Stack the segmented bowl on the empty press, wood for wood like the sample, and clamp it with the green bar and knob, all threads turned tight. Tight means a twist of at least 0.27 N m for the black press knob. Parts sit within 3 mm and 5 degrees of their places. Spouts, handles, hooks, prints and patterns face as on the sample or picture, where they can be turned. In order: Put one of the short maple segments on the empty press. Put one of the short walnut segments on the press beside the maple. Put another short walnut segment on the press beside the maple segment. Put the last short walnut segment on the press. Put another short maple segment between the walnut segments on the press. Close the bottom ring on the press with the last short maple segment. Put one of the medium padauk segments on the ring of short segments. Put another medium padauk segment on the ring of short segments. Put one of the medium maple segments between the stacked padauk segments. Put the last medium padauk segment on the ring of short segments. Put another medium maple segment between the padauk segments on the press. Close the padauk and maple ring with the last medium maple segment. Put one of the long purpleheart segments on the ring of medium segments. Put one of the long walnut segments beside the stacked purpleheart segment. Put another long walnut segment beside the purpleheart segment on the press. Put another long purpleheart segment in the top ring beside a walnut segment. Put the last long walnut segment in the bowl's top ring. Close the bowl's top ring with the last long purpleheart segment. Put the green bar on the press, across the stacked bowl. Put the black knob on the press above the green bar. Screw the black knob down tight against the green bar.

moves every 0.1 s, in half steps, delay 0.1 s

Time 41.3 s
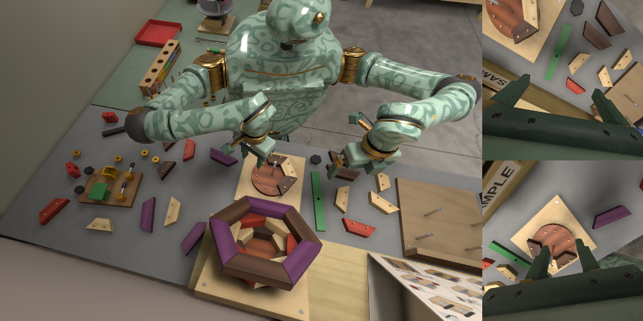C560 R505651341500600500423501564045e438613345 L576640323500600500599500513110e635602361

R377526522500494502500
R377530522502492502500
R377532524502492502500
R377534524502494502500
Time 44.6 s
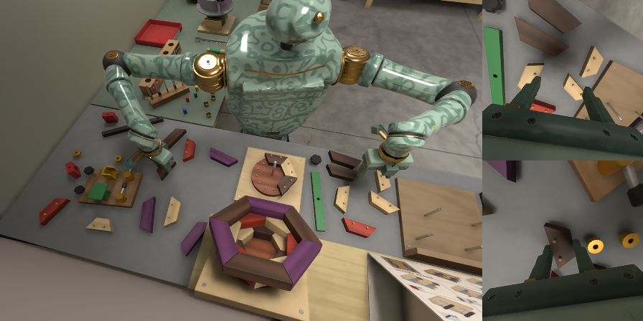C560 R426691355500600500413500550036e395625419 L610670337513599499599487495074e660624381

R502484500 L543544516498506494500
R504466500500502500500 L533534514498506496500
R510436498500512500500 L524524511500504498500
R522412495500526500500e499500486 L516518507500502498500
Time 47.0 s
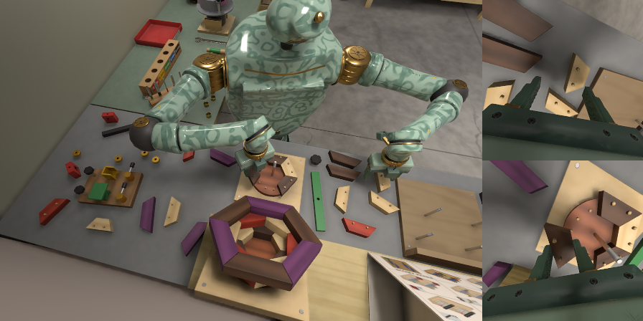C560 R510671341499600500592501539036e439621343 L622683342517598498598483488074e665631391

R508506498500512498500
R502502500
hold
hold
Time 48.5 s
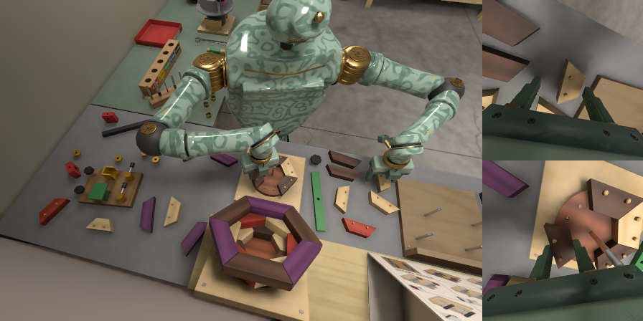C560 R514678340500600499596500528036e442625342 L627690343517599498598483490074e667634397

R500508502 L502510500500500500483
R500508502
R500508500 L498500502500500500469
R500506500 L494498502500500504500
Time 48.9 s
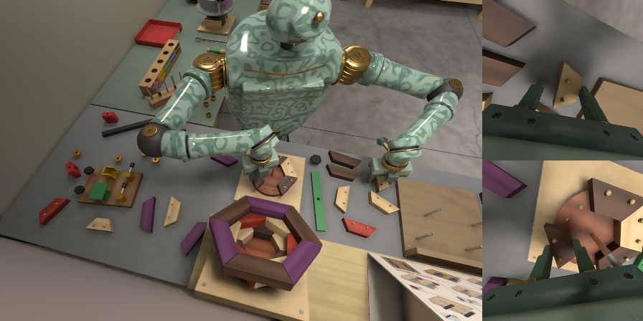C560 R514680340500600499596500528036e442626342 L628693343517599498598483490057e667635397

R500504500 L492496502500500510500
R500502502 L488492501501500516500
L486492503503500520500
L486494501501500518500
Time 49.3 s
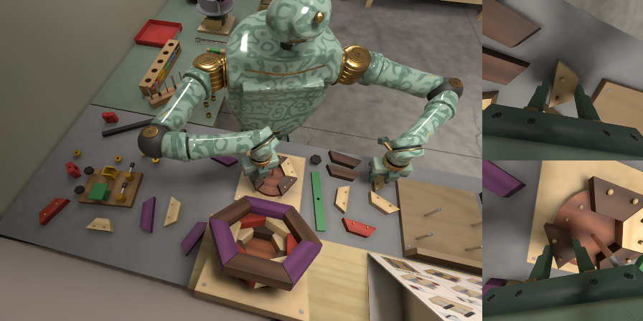C560 R514681340500600499596500528036e442627342 L626692343510599499599490490043e668635398

L490496502501500514500
L494496502
hold
hold
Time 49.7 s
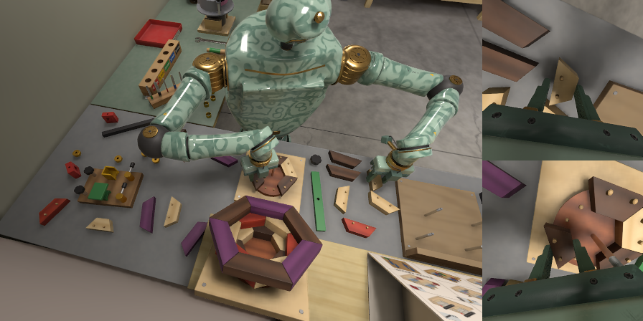C560 R514681340500600499596500528036e442627342 L624691344500600500599500490043e668634400

L500500502500500500460
L500500502500500500460
L500500500500500500460
L500498500500500500490
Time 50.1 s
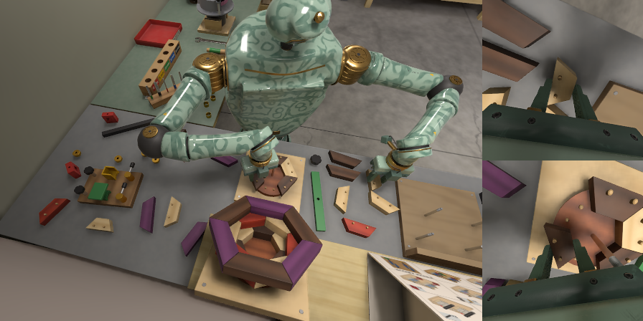C560 R514681340500600499596500528036e442627342 L624691344500600500599500490036e668634400

L500498500500500500490
L500498502500500500490
hold
hold
L500500500
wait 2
R500500500500500500510 L500488502
R500498500500500500509 L498472504
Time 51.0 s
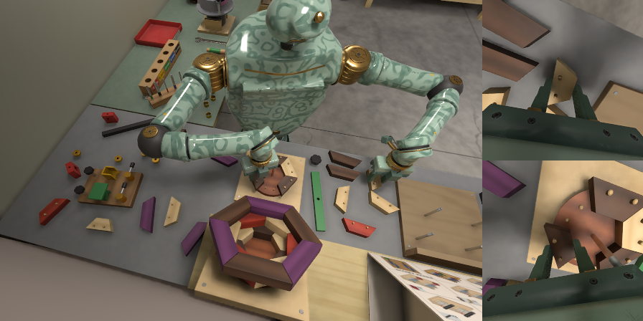C560 R514681340500600499596500528036e442627342 L624691344500600500599500490036e668634400

L494450506500502500500
R500496502 L487432511500504500500
R500496502 L473424521500506500500
R498492502 L457426528500510500500
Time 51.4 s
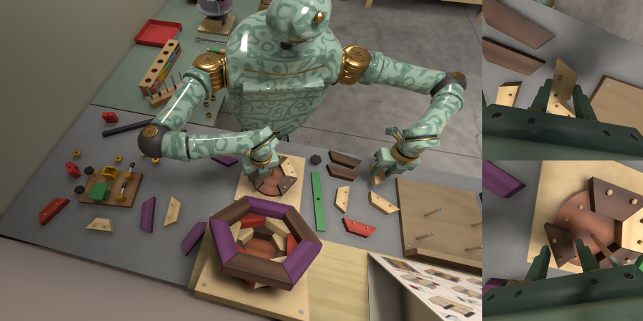C560 R514681340500600500596500528045e442627342 L622680345500600500599500488036e669631400

R496482500500498500500 L439436529500512498500
R490468498500496500500 L429448531502514498500
R462454488500488500500 L421462530502516500500
R433446479500478500510e438484533 L415470528502516502500
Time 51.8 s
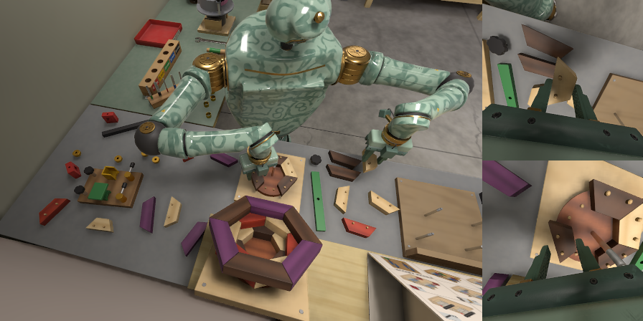C560 R512676340500600500595500531045e441624342 L608667351500600500598499478036e666626394

R405456472500472500500e420498548 L409476526502516500500
R389470467500470500500e413508560 L407482524500514500500
R380480464500470502500e413516568 L407486522500514502500
R380486464500470502500 L407490520500516502500
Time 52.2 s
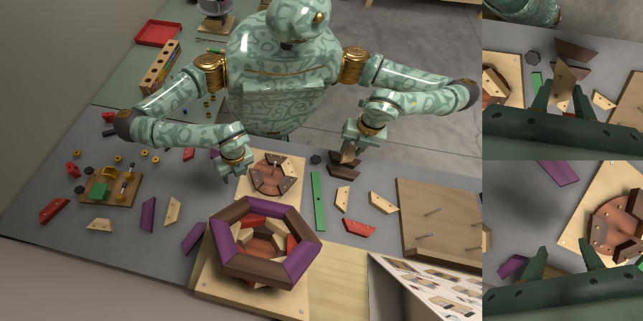C560 R494668334501600500588499547055e424623352 L591663356501600500595499469036e658620379

R380492464500470502500 L407494516500516502500
R378496464500470502500 L405496512502514502500
R378498464500472502500 L405498510502514500500e411488432
R378500464500472502500 L406500508500516500500e407496438
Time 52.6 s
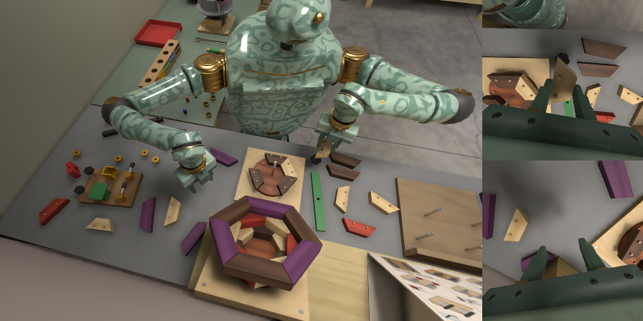C560 R465665326501600500574499568055e410626367 L569661359500600500590500457036e643615363

R378502464500472502500 L406502506500516502500e406500448
R378504464500472502500 L404504504500514502500e404504454
R378506464500472502500 L404506502500514502500
R378508462500472502500 L404508498500516502500
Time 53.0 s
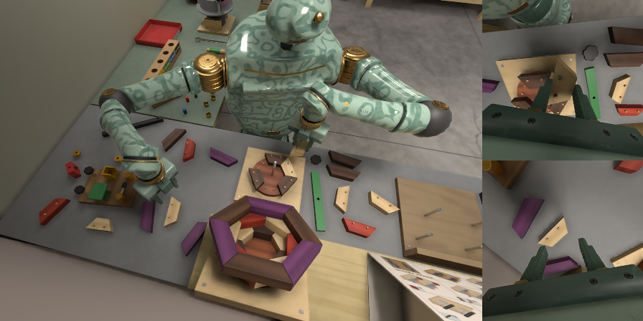C560 R439666318501600500558499582055e403629378 L548662360501600500585499447036e621614351

R378510464500472502500 L406512494500516502500
R380512464500472502500 L408516490498514502500e411524482
R380514464498472502500 L416518488498514504500e418532488
R382516465498472502500 L425520485500514504500e428532495
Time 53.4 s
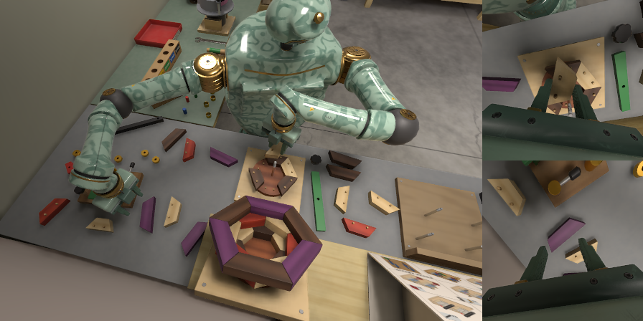C560 R413668311501600501539499592055e402631380 L529665359501600500579499438036e601616346

R389518467498474504500 L441524483500512502500e446532498
R401522469500476504500 L457528484500508502500
R419526474500478502500 L475526487500504502500
R437530481500480502500 L488520491498502502500
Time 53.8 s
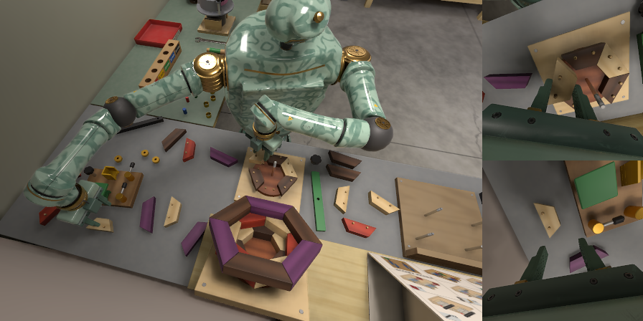C560 R390672304501600501521499598055e406633374 L517670356500600501574500432036e588622345

R460530490500486502500 L496512498498502500500
R480526495498492504500 L500506500
R492518498
hold
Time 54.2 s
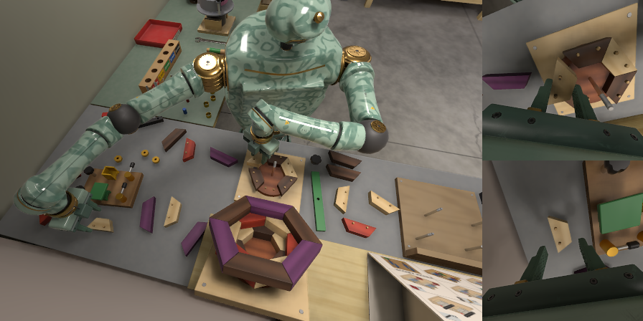C560 R383678302500600500512500599055e410634368 L516673355500600500573500431036e587625345

R500500500500500500500
R500500500
hold
hold
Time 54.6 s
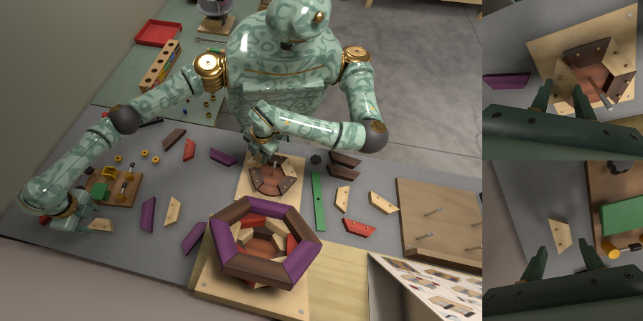C560 R382679302500600500512500599055e410635368 L516673355500600500573500431036e587625345

hold
hold
hold
R502498500
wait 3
R500510502 L504514502500500502500
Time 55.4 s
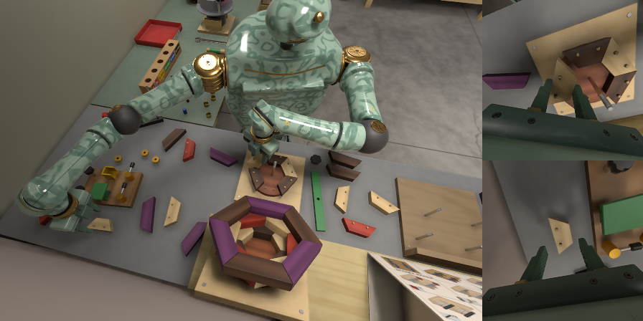C560 R383679301500600500512500599055e410635368 L516673355500600500573500432036e587625345

R498522504 L508526502500498504500
R496532502 L508528500
R498538502 L504522500
R500538502 L504516500
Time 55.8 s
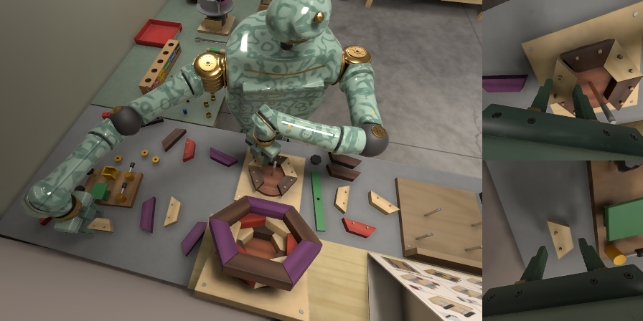C560 R382684302500600500512500599055e410636368 L517678355499600500573501432036e589629345

R500530502 L504512498
R500520502 L502508500
R500510502500500500460 L500508500e498514500
R500504502500500500460 L500508502
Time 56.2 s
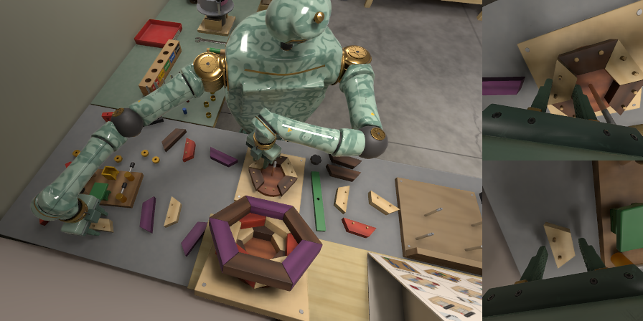C560 R382690302500600500512500599054e410639369 L518680354499600500573501432036e589631345

R500500500500500500460 L500508500
L500506500
L500506500
hold
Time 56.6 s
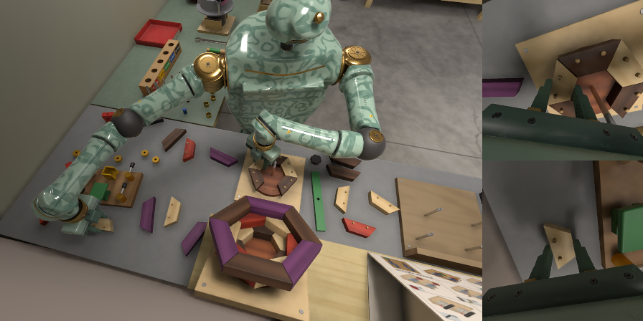C560 R382690302500600500512500599036e410640368 L518682354499600500573501432036e589634345

hold
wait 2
R500486502 L500500500500500500510
R502468504 L500500500500500500509
R512442509 L500498502
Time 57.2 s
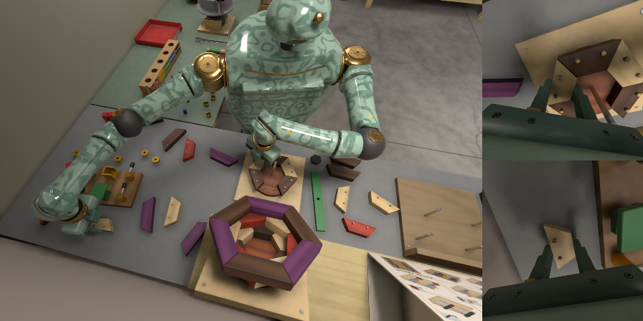C560 R382689302500600500512500599036e410639368 L518682354499600500573501432047e589634345

R525422517
R545418528500502500500 L500494502
R564426535 L500492502
R580440542500502500500 L502480502
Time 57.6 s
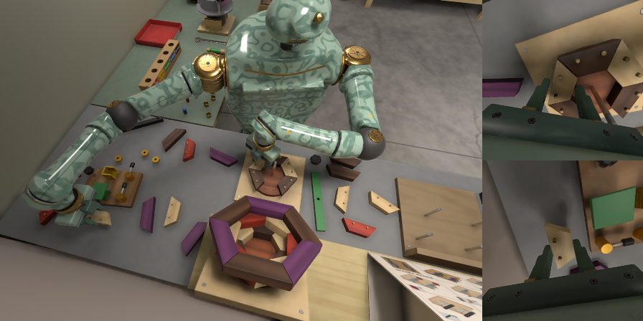C560 R387675305499600499513501599036e406635374 L518682354499600500573501432045e589633345

R592452542 L502464500
R600464541502502498500 L500436500
R604474539502504496500 L502408500500498500510e498428504
R605480535 L510390494500494500500e508416508
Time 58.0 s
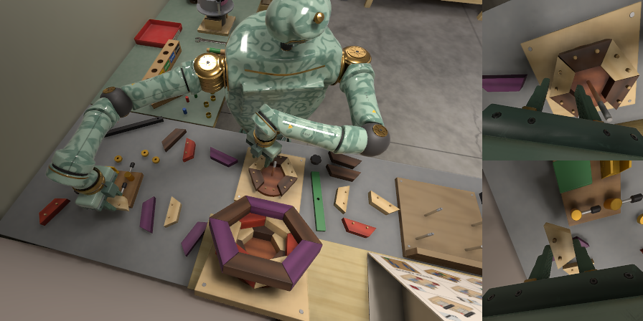C560 R406665313499600499514501599036e401631383 L518674354499600500573501432045e589626345

R607484533502502498500 L523392485500486500500e519412513
R609488531502502498500 L548424468500466500500e549434512
R611490529500502498500 L570460451500448500500e572460511
R613492527500502498500 L583490442500440498500
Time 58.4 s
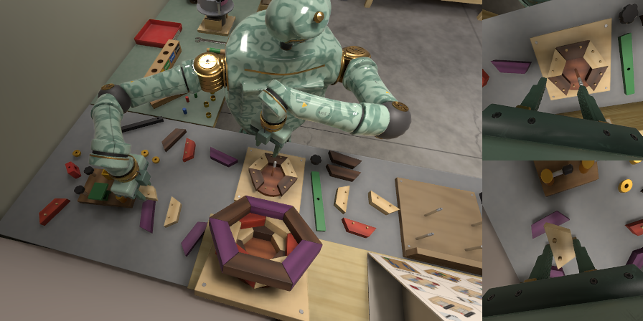C560 R428661320499600500516501599036e401629383 L523653351499600499582501443055e595609347

R611494527502502498500 L585506440500440498500
R609498525502502498500 L585516440500440500500
R611498521500502498500 L585522438500440500500
R613500519500502498500 L585526438500442500500e565520515
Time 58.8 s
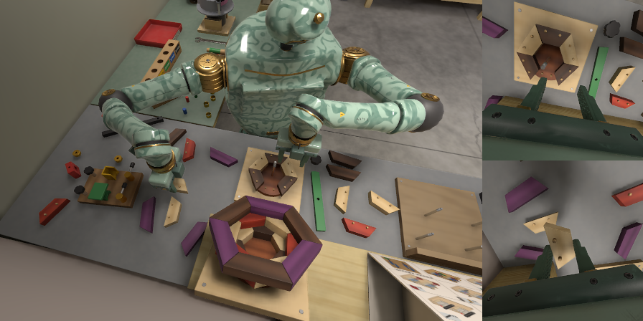C560 R452660326499600500517500598036e405628375 L541653338499600499599501484055e612607350

R613502519500504498500 L585526438500442500500
R611504517 L585530440500442498500
R611506517 L585532440500442498500
R612506513500502498500 L583532440500442500500
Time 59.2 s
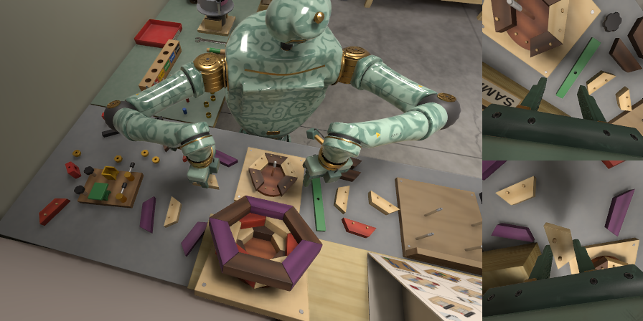C560 R476661329499600500520500598036e415626361 L560659324500600500596500528055e625610353

R612508511 L583534442500442500500
R612510507500502498500 L583536442498444498500
R608514505500502498500 L579536444498444500500
R602518501500502498500e590510452 L572536447500446500500
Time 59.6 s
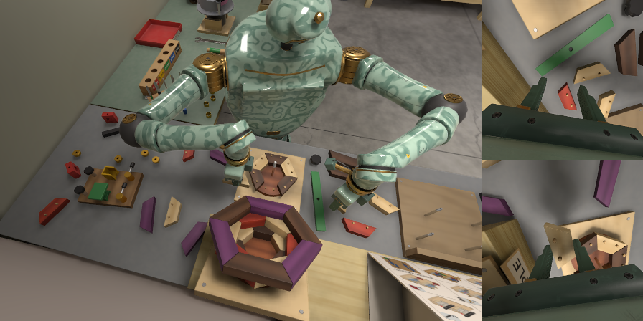C560 R500663331499600500521500598036e431624347 L578667311500600500575500566055e634614357

R592520498500502498500e582516462 L564536455500450500500
R576522495500502498500e567518473 L550534462498458500500
R558524493 L537532472498466500500
R536524494498502498500 L523528485498476500500
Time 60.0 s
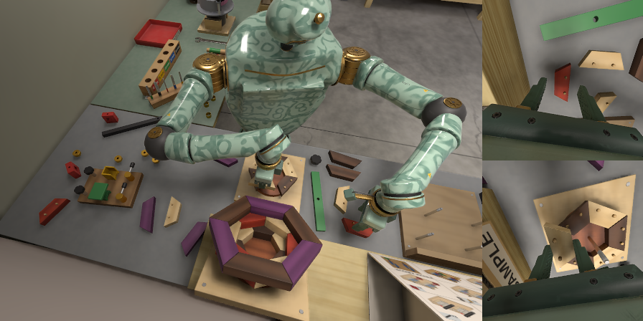C560 R519668331499600500522500598036e449626339 L592675301500600501545500589055e636618358

R518522497 L510522492500484500500
R506514498 L502514498
R502506500 L500506500
hold
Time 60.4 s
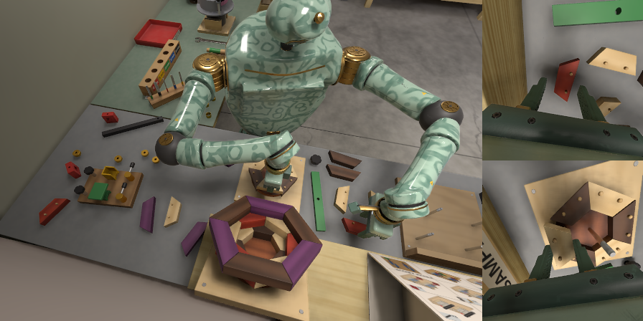C560 R524672330500600500523500597036e453629338 L596680299500600501533500594055e637621358

hold
hold
R500512502 L506512502498498500500
R502522504 L512524505
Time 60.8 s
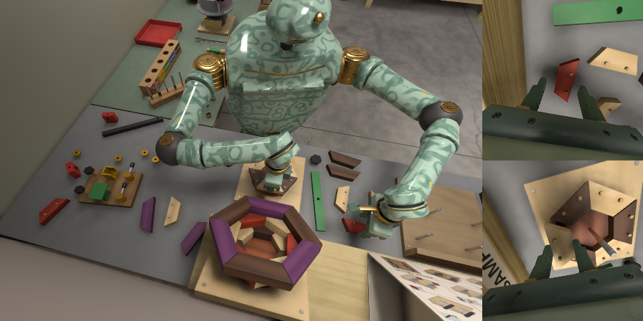C560 R524673330500600500523500597036e454630338 L596681299500600500533500594055e637621358

R502524504 L512536505500498500500
R502520504 L510540504
R500516504 L506540504
R500512504 L504532502
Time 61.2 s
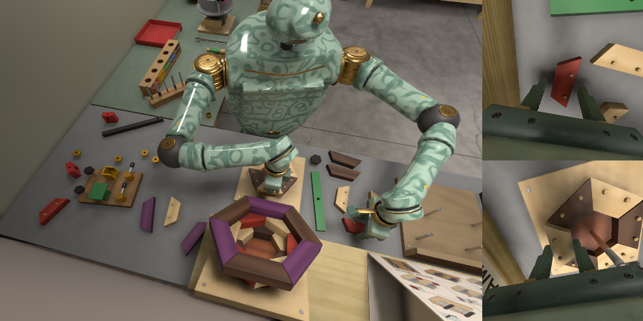C560 R525678330500600500523500597036e454633338 L598689299500600500532500595055e638625359

R500508504 L500520502
R500508502 L500512502500500500460
R500508502 L500506502500500500460
R500508500 L500500500500500500460
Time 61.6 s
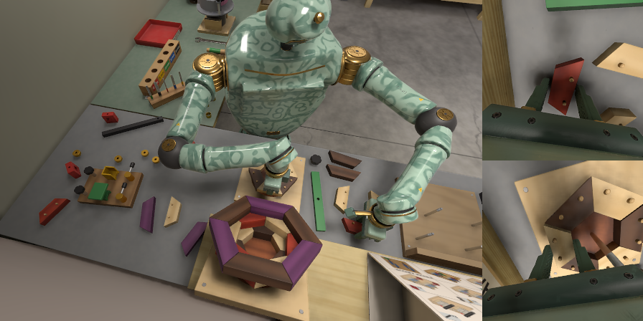C560 R525680331500600500523500597036e454635338 L599693300500600500532500595037e639628359

R500508500 L500500500500500500490
L500500500498500500490
R502502502 L500500500498500500490
hold
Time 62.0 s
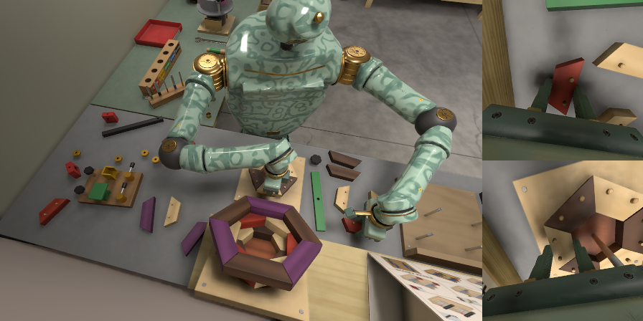C560 R525681330500600499523501597036e454636338 L599693300500600500532500595036e639628359

R500502502500502500500
hold
R500502502500500500500
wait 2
R500500500500500500510 L500488502
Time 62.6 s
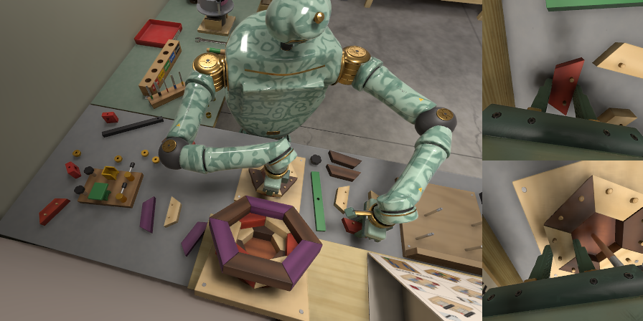C560 R525681331500600499524501597036e454636338 L599693300500600500532500595036e639628359

R500498500500500500509 L498474502
L494452506500506500500
L487436511500514500500
R500496502 L477432521500524500500
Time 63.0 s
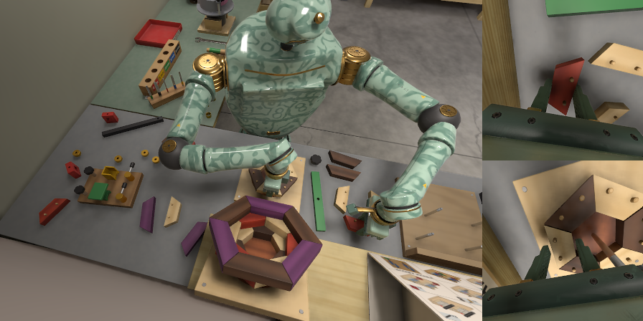C560 R525681330500600499524501597045e454636338 L598686300500600499535501594036e639625359

R500492502 L465438530502534498500
R498480502e500492500 L456448538502540498500
R490466502500498500500 L450460542500542500500
R464446498502490502500 L446470544500544500500
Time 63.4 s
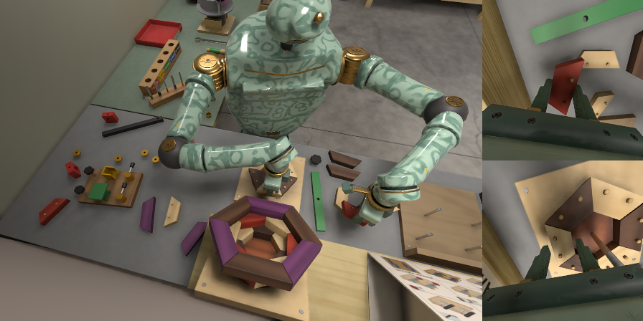C560 R524678331500600499523501597045e454635338 L590674307500600500558500582036e639618360

R434432497504482506510 L446476546502544500500e490498494
R400440493506476508500 L444480545502544500500
R378458492506472510500 L444484547500544500500
R368472492506472510500e408488548 L442486547500544500500
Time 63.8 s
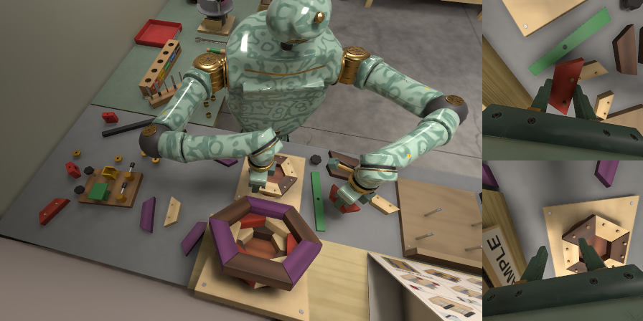C560 R508666329496600502510498600055e443626341 L578669316500600500581500558036e637616358

R364480494506474510500e409484558 L442490547502542500500
R364488492506474510500e413474566 L444492547502542500500
R362492492503474512500e417480572 L444494547500544500500
R362496492503474512500e427492573 L444496547500544500500
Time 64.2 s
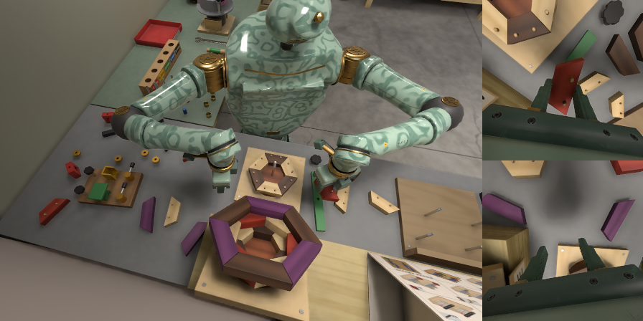C560 R479662328489599504490495599055e423622353 L565667326500600500596500529036e632615356

R362498492503474512500e434494575 L444498547500542500500
R362500492504474510500e442500575 L448500544500540500500
R362500492502474510500 L454502538500538500500
R362502490501476512500 L465504530502534500500
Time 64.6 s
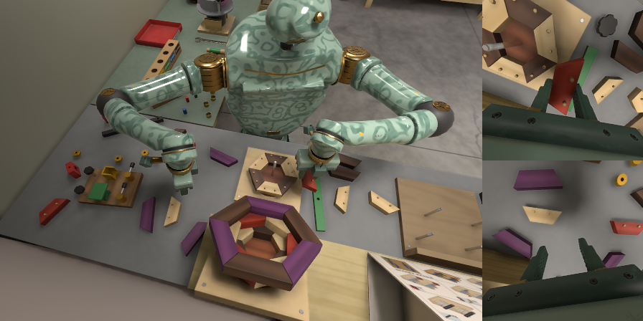C560 R450662326482598503472491595055e409621370 L554667336501600499600499498036e624615352

R362506490501476512500 L473506523502526502500
R362506490501476512500 L481506517500518502500
R362506490499476512500 L489506512500512500500
R362508490499476512500 L496506506500508500500
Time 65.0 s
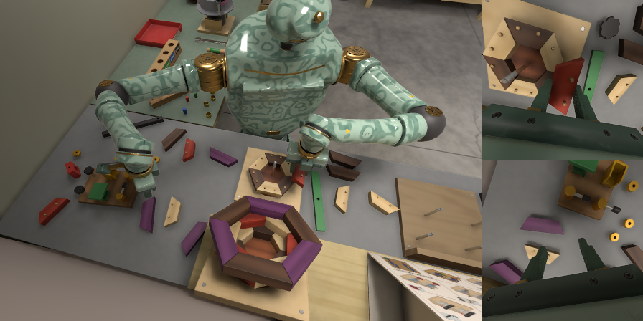C560 R421663324475597500456488589055e401625383 L548669340500600500598500480036e620617350

R364510490499476512500
R364510490500474510500 L500500500
R362510490498474510500
R362512490497476512500
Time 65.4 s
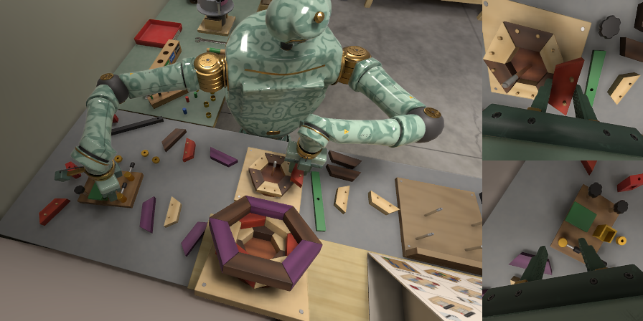C560 R392666321469595495441485579055e398627393 L548669340500600500597500477036e619618349

R364512490497474512500
R366516488495474512500
R366518488495474512500
R374520490495474512500
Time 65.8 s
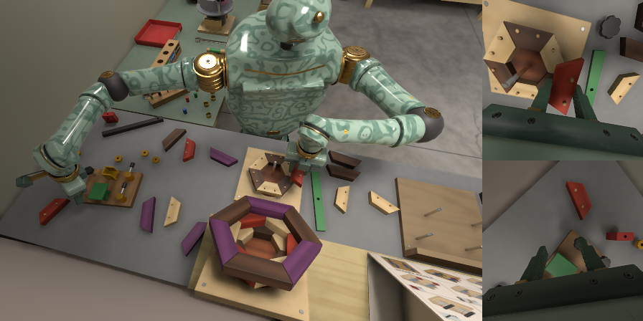C560 R363669319464592487429482568055e397628396 L548669340500600500597500477036e619618349

R388520491496476510500
R408524492496480510500
R426526495496482510500
R452526496496486508500
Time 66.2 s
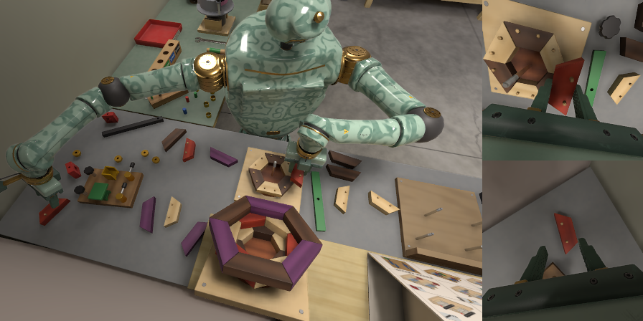C560 R341674317462590479420479556055e398629392 L548669340500600500597500477036e619618349

R472522497498492504500
R488514499
R496506500498498502500
R500502502
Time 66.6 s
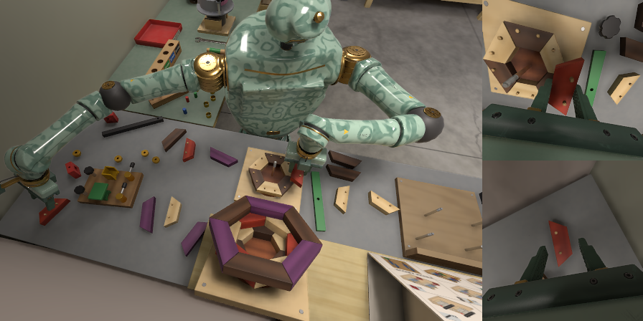C560 R336678316461589475417478552055e399631389 L548669340500600500597500477036e619618349

hold
hold
hold
R498510502 L500510502
R496524504 L500520504500498498500
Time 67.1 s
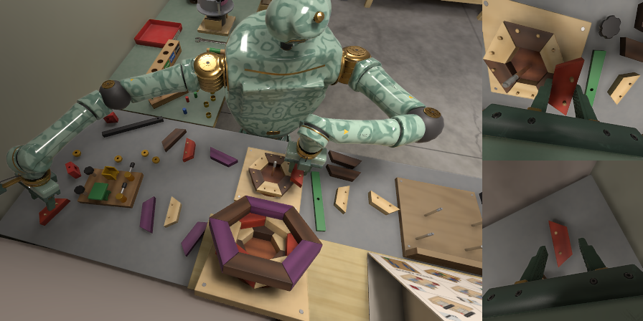C560 R336678316460588475417478552055e398631390 L548669340500600500597500477036e619618349

R498536504502500500500 L498524502
R498540502 L498522502
R500536502 L498516502
R500530502 L498510502
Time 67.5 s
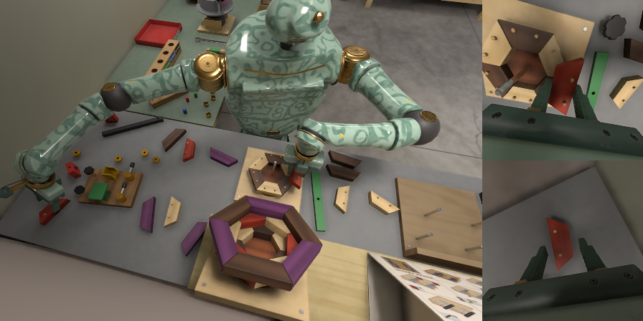C560 R335685317460588475417477552055e399633389 L547674341501600500598499478036e618621349

R500520502 L498508502
R502512500500500500460 L500508500
R502504500500500500460 L500510500
R502502500500500500461 L502512502e500518498
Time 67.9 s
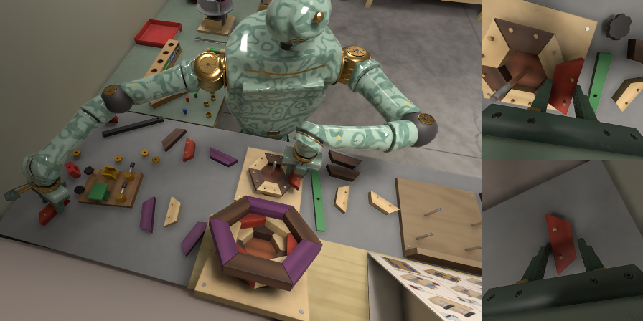C560 R335690317460588475417477552039e399634389 L547676341501600500598499478036e618623349

Re500494500 L500516502
L500520500
L500524500
L502526500
